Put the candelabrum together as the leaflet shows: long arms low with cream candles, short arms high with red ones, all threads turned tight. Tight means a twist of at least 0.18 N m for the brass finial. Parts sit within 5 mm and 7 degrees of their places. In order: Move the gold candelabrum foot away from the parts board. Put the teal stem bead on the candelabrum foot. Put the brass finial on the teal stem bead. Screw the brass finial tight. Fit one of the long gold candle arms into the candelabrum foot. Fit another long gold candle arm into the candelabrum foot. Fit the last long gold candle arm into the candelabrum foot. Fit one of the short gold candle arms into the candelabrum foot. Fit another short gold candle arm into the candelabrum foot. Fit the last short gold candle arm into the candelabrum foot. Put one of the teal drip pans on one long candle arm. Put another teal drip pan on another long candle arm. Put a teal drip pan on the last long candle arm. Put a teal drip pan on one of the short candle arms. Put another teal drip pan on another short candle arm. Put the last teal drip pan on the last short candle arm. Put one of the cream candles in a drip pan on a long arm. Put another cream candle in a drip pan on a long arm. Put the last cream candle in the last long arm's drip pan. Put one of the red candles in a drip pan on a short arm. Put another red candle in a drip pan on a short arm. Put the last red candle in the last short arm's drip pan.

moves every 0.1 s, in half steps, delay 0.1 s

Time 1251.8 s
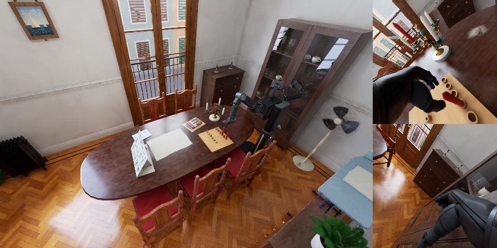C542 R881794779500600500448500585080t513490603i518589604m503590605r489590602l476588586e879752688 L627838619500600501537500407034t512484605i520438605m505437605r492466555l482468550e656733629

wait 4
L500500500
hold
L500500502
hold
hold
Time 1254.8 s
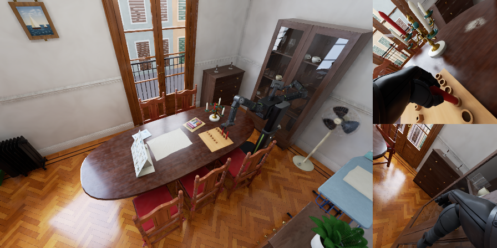C542 R881795779500600500448500585080t513490603i518589604m503590605r489590602l476588586e879752688 L628849620500600499537499407015t513475605i520447606m505447606r492466555l482468550e652740624

Lt501486496i499502498m500505498r500500498l500499499
Lt501485496i499503498m500506498l501500498
Lt501488496r500500497l501500498
Lt501489497i499506499l501500498
Lm500507498r500500498l500500498
Lr500500498l500500498
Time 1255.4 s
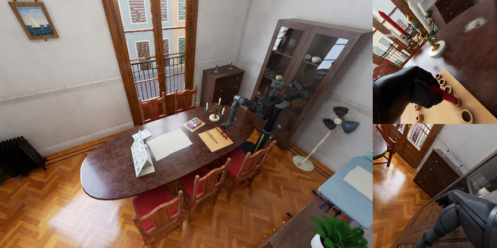C542 R881794779500600500448500585080t513490603i518589604m503590605r489590602l476588586e879752688 L628849620500600499537499407013t513473605i520446605m505447605r492466552l483467546e652740624

Lt501488496r500500498l500500498
Lt501487496r500500498
Lr499500498l500499498
L500492498i499506498m499507497r499500498
L500478498t501486496r500499498
L500460500l500499499e518472513
L500446500t501486495r500499499
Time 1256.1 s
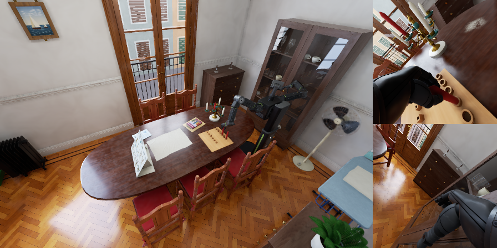C542 R881794779500600500448500585080t513490603i518589604m503590605r489590602l476588586e879752688 L628847619500600500537500407013t513473605i520446605m505448605r492466548l482466544e653738626

L500424500r500499499
L500396500
L500374500i499507498r500499499
L500362500t501485495m500508497
L502356506
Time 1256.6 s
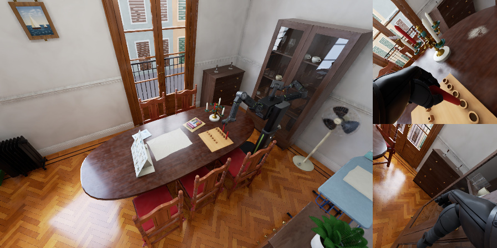C542 R881794779500600500448500585080t513490603i518589604m503590605r489590602l476588586e879752688 L627828620500600499537500407013t513472604i520446605m505448605r492464547l482465543e662726635

L503356518e572438558
L505360538502502500500e580440559
L508370560502506500500e592440549
L509386584500508500500e594450555
L513404604500510500500e592462563
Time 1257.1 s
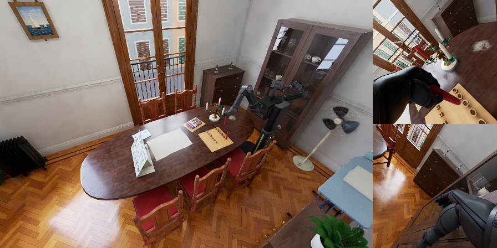C542 R881795779500600500448500586080t513490603i518589604m503590605r489590602l476588586e879752688 L628799627499600499536500407013t513472604i520446605m505448605r492464547l482465543e680713647

L514420621500510502500e590468555
L516434629500510502500e586478555
L516442633502510502500e585480541
L516444635502512500500e582480513
L516446637502512500500e575478484
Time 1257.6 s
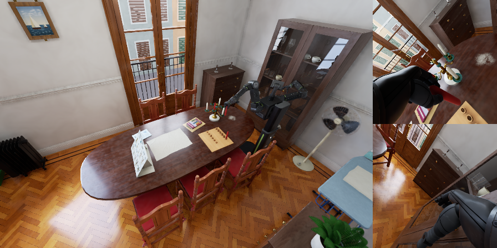C542 R881795779500600500448500585080t513490603i518589604m503590605r489590602l476588586e879752688 L632783653498600498529499404013t513472604i520446605m505448605r492464547l482465543e698708658

L516444635502512502500t500485495e565478464
L516444635502512504500e549482464
L514442637502512504500e535490479
L513448639504512502500e518496495
L515458641504510502500e504500500
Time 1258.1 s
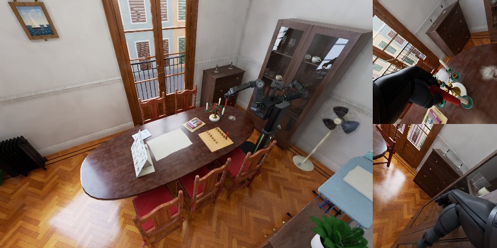C542 R881795779500600500448500585080t513490603i518589604m503590605r489590602l476588586e879752688 L635771681496600497521498402013t513472604i520446605m505447606r492464547l482465543e708705654

L514488637504510502500e486502498
L514526627504510502500e470506507
L511566602504510502500e467514533
L506598570e470520553
L503606538e474522555
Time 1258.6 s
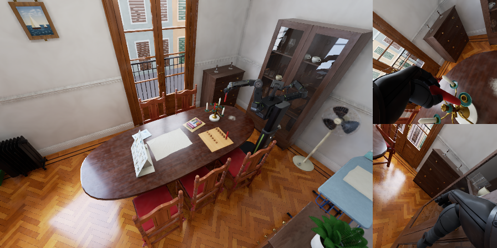C542 R881795779500600500448500585080t513490603i518589604m503590605r489590602l476588586e879752688 L638774708495600498513499401013t513472604i520446605m505447606r492464547l482465543e704707659

L501590516e477520541
L500562502e483514525
L500532496
hold
hold
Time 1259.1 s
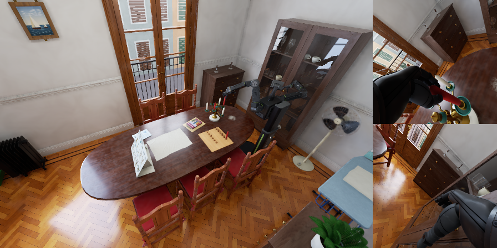C542 R881795779500600500448500585080t513490603i518589604m503590605r489590602l476588586e879752688 L639789711495600499513500401013t513472604i520446605m505447606r492464547l482465543e701709665

hold
L498510496502500502500
L498518492e492502500
L498522490504500502500t500486495i499508497e492502502
L498520492504500502500e492502502
